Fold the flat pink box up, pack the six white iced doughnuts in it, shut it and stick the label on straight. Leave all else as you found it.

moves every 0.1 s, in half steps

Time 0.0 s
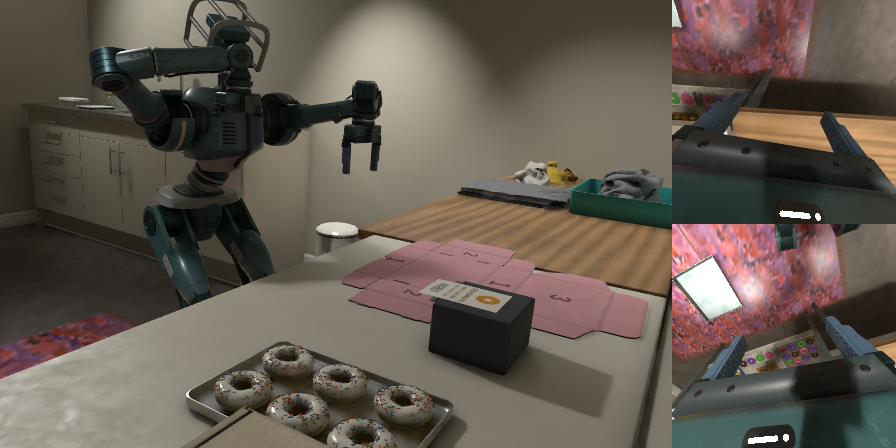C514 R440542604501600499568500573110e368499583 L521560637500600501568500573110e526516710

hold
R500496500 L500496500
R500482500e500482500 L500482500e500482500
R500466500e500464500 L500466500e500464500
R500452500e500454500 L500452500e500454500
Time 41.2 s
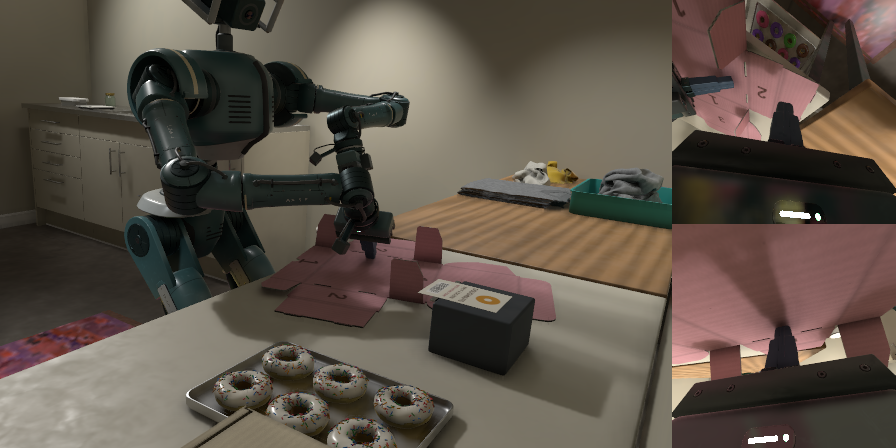C514 R523588531522576561406500534000e436548492 L519572568526591467530525592000e542516652

L374508501518504516500e494508414
L378518484521506524500e484516400
L397526461522506526500e477522399
L420528443519506525500
L452526438511504517500
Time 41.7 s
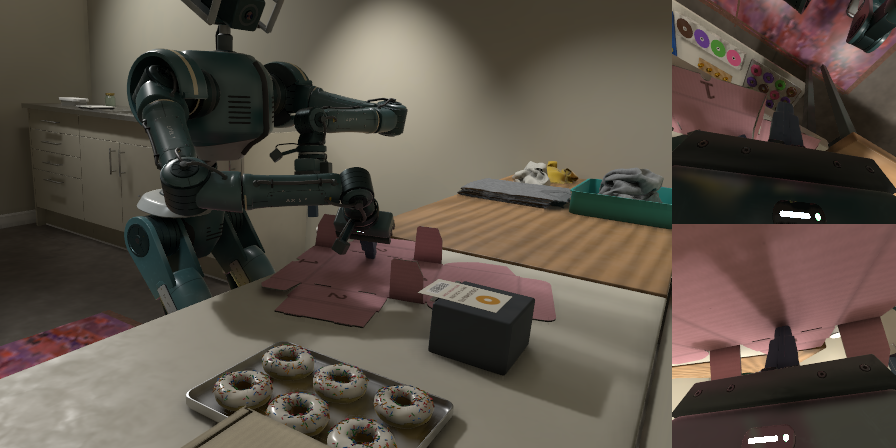C514 R523588531522576561406500534000e436548492 L490577560506598484531514594000e537520627

L479518444
L496510465
L500504485
hold
hold
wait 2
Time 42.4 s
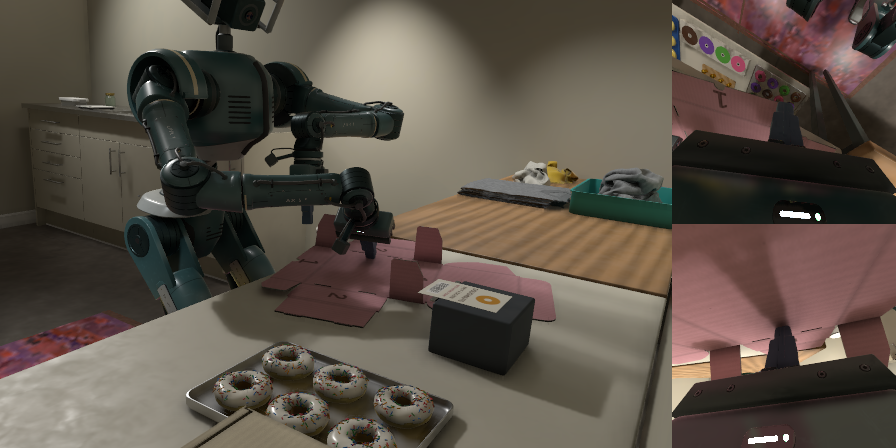C514 R523588531522576561406500534000e436548492 L488579554505599484531514594000e534523620

L504500500501500502500
hold
hold
L502502499
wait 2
L510498524500500494500
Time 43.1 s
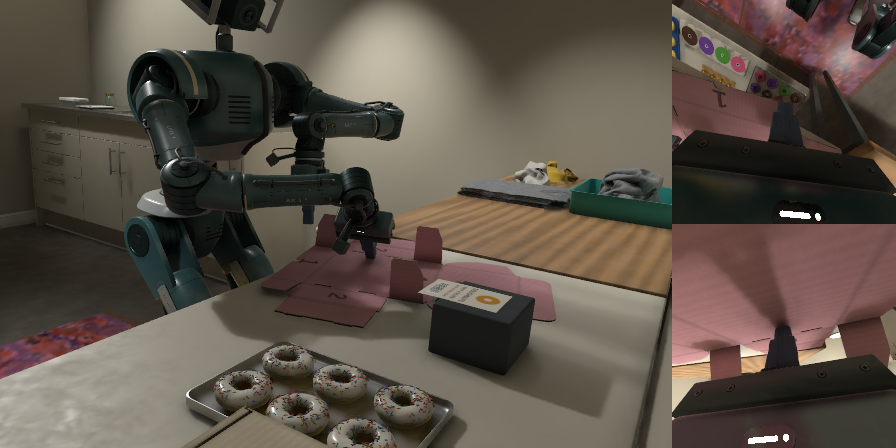C514 R523588531522576561406500534000e436548492 L488579554504599484531514594000e535523620

L526496546501500487500
L558496556502498484500
L590500554501498482500e528474573
L613502546501500482500
L622504533501500482500
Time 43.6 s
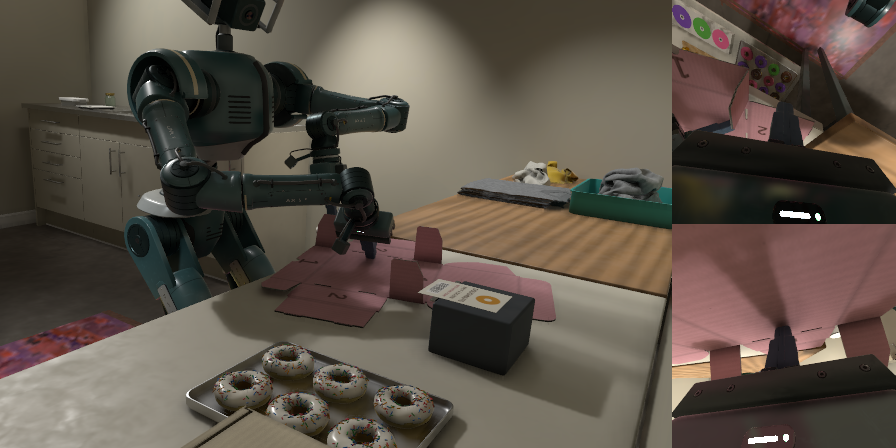C514 R523588531522576561406500534000e436548492 L502578566516597485532510594000e540518635

L626510525502498484500
L625512519502498484500
L624518515502498484500e505490548
L616522512501500482500
L593526511501500482500
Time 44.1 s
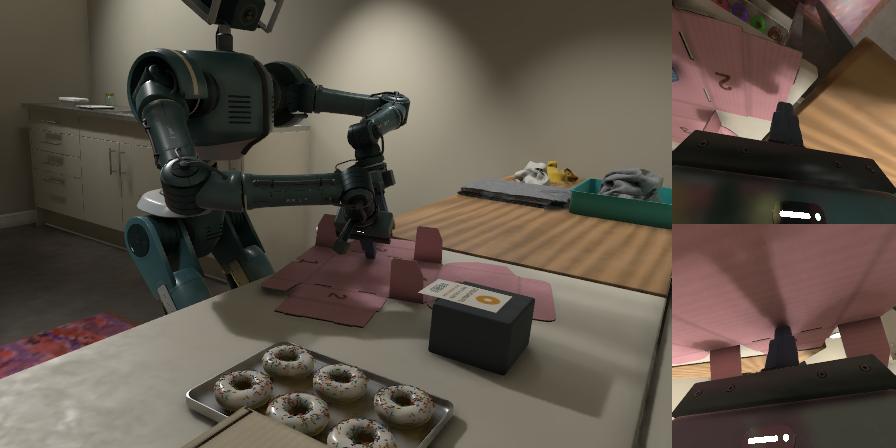C514 R523588531522576561406500534000e436548492 L537582573532594486532503595000e542516650

L565526510500500485500
L535518505501498491500
L512506502
hold
hold
